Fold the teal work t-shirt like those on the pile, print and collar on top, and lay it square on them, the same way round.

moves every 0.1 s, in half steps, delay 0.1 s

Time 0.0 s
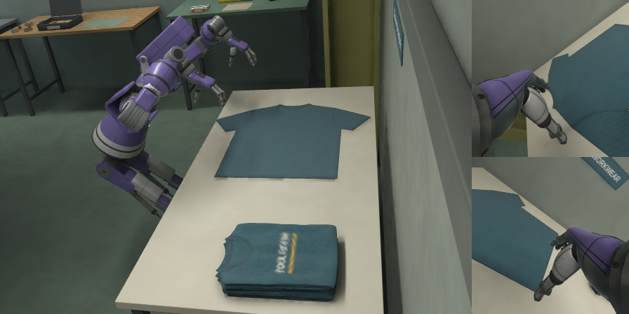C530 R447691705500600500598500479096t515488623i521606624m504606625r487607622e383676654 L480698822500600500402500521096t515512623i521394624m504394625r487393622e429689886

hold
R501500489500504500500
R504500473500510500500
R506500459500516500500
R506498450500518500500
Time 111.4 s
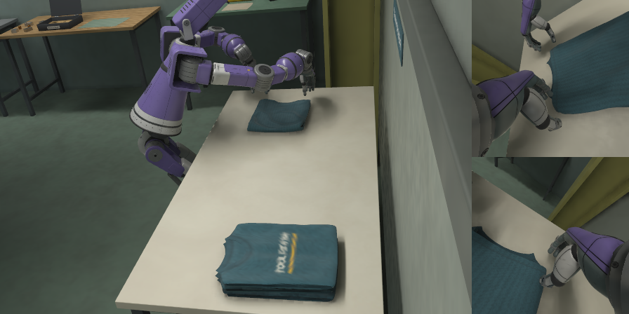C530 R556747832497599488529512595054t515512624i521581625m504581625r487582622e502694760 L498744842480598496404480481054t515488624i521419625m504418626r487418621e448684906

R492506498497492503500 L502500501501466498500
R494506499497494503500 L502502501503468499500
L502502501501468498500
L502504501500468500500
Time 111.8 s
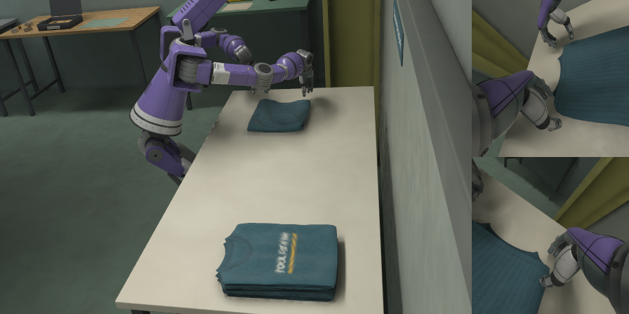C530 R554748831496599485524515596054t515512624i521581625m504581625r487582622e502693762 L498744842483598492411481458054t515488624i521419625m504418626r487418621e451686903

L502506501500468500500
L503506499503468499500
R500502500 L503504499503468499500
L501504498501468498500
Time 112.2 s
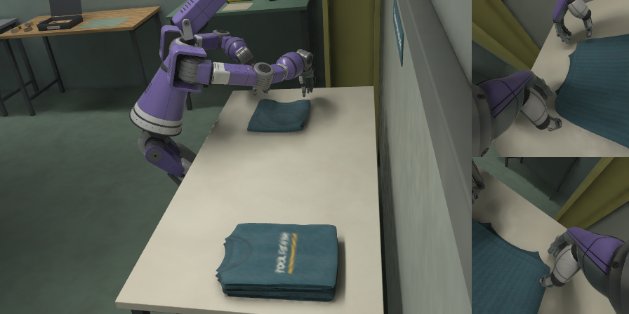C530 R554748831496599485524515596054t515512624i521581625m504581625r487582622e502693762 L499745842486598489423482438054t515488624i521419625m504418626r487418621e454689900

L500506500501470498500e516506485
L502506501503470499500
L504504502502470501500
L503506499500472500500e516498485
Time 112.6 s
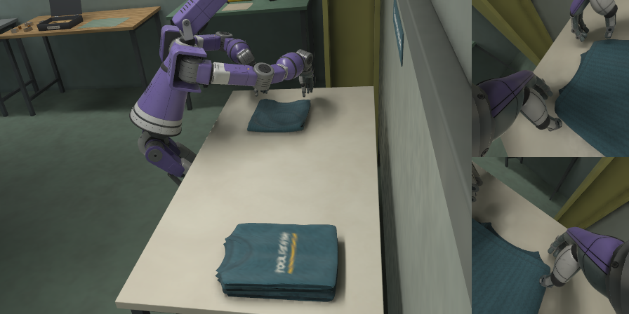C530 R554748831496599485524515596054t515512624i521581625m504581625r487582622e502694762 L499746842489599487439483423054t515488624i521419625m504418626r487418621e457691897

L502506501501472498500e517486486
L502504501501472498500e519480487
L500504500502474501500e519480487
L501504498502476501500e520480485
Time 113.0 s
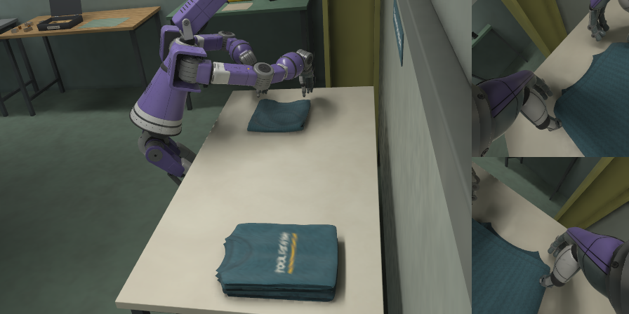C530 R554748831496599485524515596054t515512624i521581625m504581625r487582622e502693762 L500747842493599485456484412054t515488624i521419625m504418626r487418621e461687894

L502504501502476501500e517482486
L502506501500476500500
L502504501500486500500
L500502500
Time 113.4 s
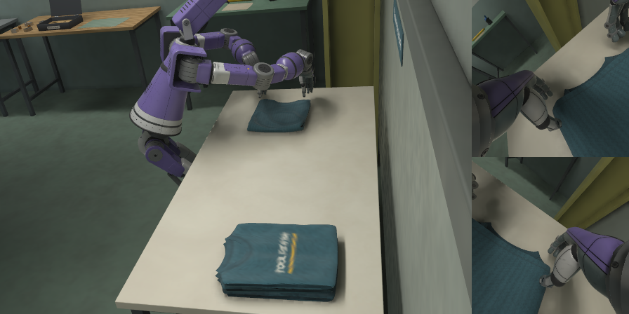C530 R554748831496599485524515596054t515512624i521581625m504581625r487582622e502693762 L500748842495599485471484406054t515488624i521419625m504418626r487418621e463686892

hold
hold
R500504500500498500500 L504504500
R499512502 L511508501
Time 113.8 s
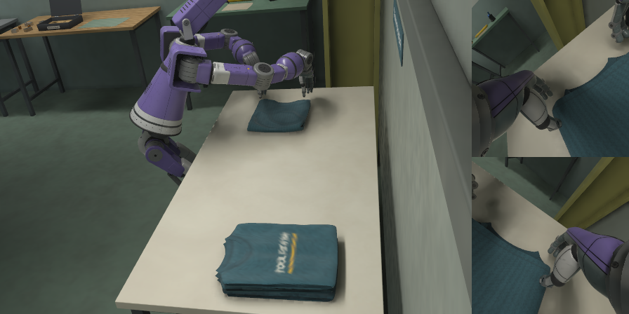C530 R554748831496599485524515596054t515512624i521581625m504581625r487582622e502693762 L500748842495599485471484406054t515488624i521419625m504418626r487418621e463686892

R499518502 L513514500500498500500
R499520502 L515518500e509500491
R500522500 L513520500e506502492
R499524502 L513522501
